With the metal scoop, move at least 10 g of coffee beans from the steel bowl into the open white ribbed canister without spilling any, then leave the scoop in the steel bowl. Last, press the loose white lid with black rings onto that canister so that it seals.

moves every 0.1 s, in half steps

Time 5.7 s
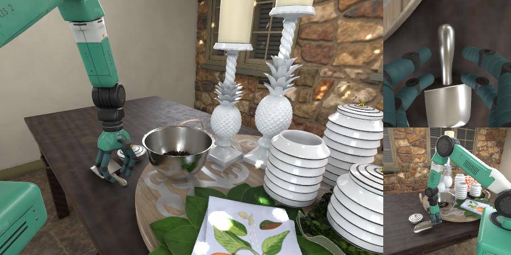C522 R444600395503599489431494428036t518474646i518526646m482526646r482474646e436467372

R500532494500502500500
R500518498
hold
hold
hold
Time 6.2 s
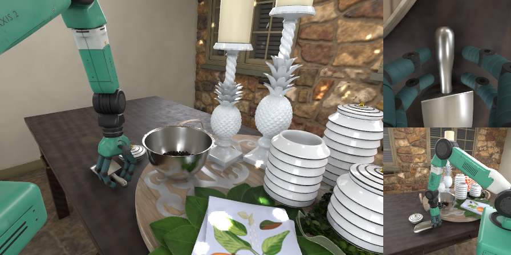C522 R444603395503599489430494429036t518474646i518526646m482526646r482474646e436470374

Rt500505500i500496500m500496500r500504500
hold
Rt500505500
Rt500505500i500496500m500496500r500504500
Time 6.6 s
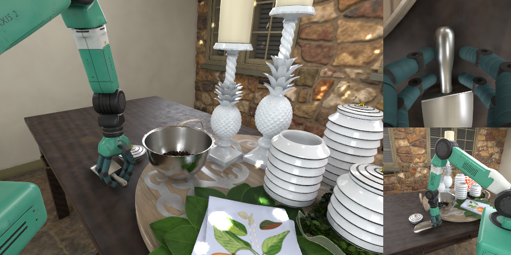C522 R444603395503599489430494429027t518479646i518522646m482522646r482478646e436470374

Rt500505500i500496500m500496500r500504500
Rt500505500
Rt500505500i500496500m500496500r500504500
Rt500499500i500501500m500496500r500504500
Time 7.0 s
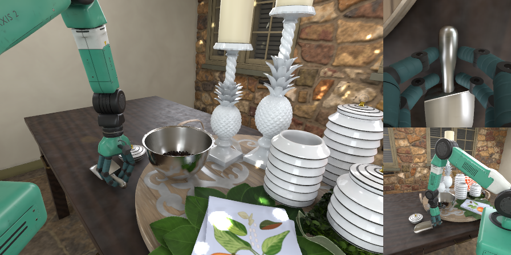C522 R444603395503599489430494429020t518484647i518520647m482518646r482482646e436470374

Rt500499500
Rm500496501r500504501
Rm500496500r500504500
Rm500501500r500504500
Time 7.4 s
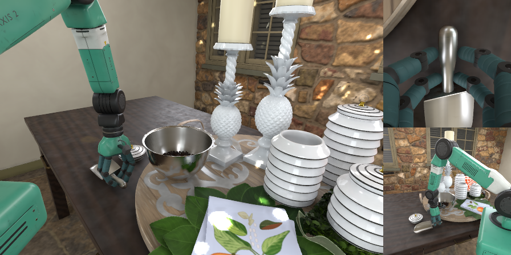C522 R444603395503599489430494429022t518483647i518520646m482515647r482485647e436470374

Rt500505498i500494498m500493497r500507497
Rt500515494i500480493m500480491r500520491
Rt500523489i500469485m500468483r500530483
Rt500523488i500467483m500466480r500533480
R500492500
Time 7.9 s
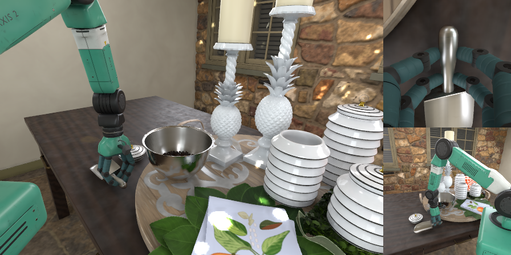C522 R444603395503599489430494429015t518486646i518517645m482513646r482488646e436470374

R498476500m500467481
R496452500r500532481
R492432498
R492418498
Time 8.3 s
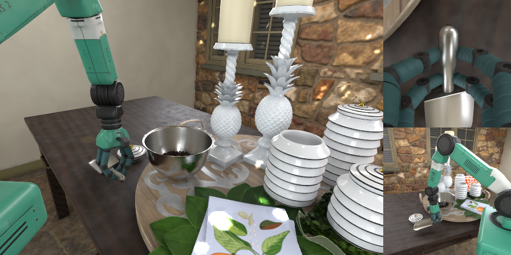C522 R443595394503599489430495429015t518486645i518517645m482513646r482488646e435464370

R492414498
R494430500
R496462500
hold
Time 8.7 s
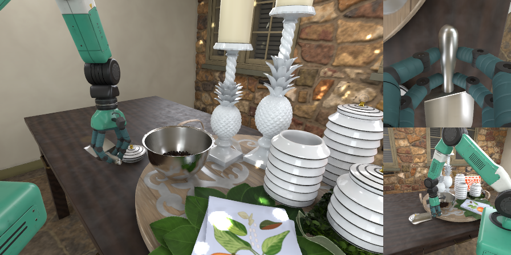C522 R442581394503599489430495428015t518486645i518517645m482513646r482488646e433454363

hold
hold
hold
R506482502496514504500
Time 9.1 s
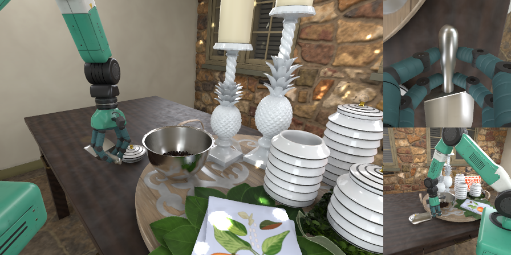C522 R442581394503599489430494429015t518486645i518517645m482513646r482488646e433454363

R512462506490530510500
R518436512482550518500
R520420514476562524500
R522410516474570526500
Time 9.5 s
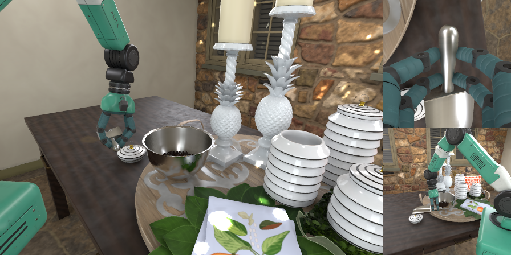C522 R444568396485596478412477459015t518486645i518517645m482513646r482488646e438453360

R524408514474572526500
R524410512474572526500
R524416512472570526500
R524422512472570526500
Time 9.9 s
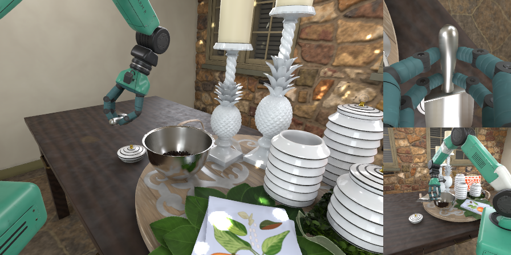C522 R448550399457587476410458511015t518486645i518517645m482513646r482488646e448453357

R524430510472570526500
R522436510474572526500
R522444510474572526500
R522452510474570526500
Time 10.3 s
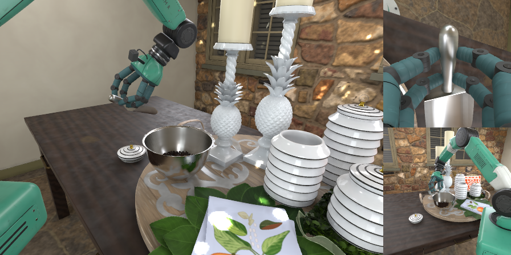C522 R452537401434574489435451558015t518486645i518517645m482513646r482488646e458454353

R522458508474570526500
R522464508472572526500
R520468508474572526500
R520474508474572526500
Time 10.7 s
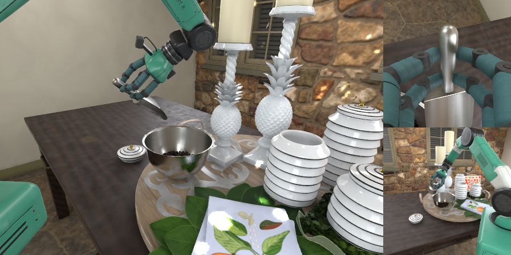C522 R456530404421561513481457588015t518486645i518517645m482513646r482488646e464453347

R520476508474572526500
R518478508472572526500
R518480508474568524500
R514484506478558520500
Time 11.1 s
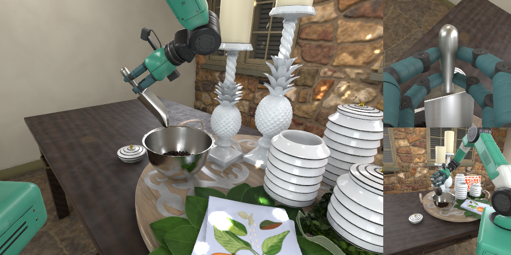C522 R460526406424552540531475592015t518486645i518517645m482513646r482488646e466448339

R510488504484544514500
R506492502492524508500
hold
hold
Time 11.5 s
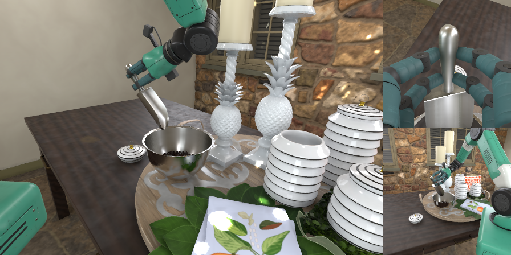C522 R461524407428550549546482587015t518486645i518517645m482513646r482488646e465445335

hold
hold
R506520498500500504500
R516544496502500512500
R530574494504500520500
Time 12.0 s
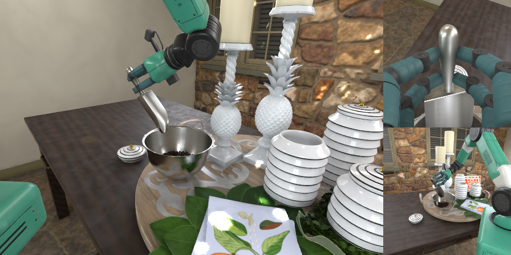C522 R462528406427547549547483587015t518486645i518517645m482513646r482488646e468448337

R536590492506500526500
R534596490506500524500
R528592492506500520500
R518580494
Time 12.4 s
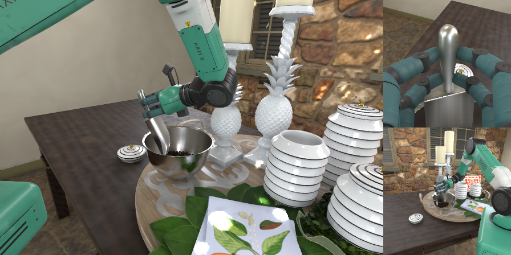C522 R469546405420533550549487586015t518486645i518517645m482513646r482488646e483466343

R510566498500500500500
R506550498496500486500
R504540498494500476500
R500528500494500472500
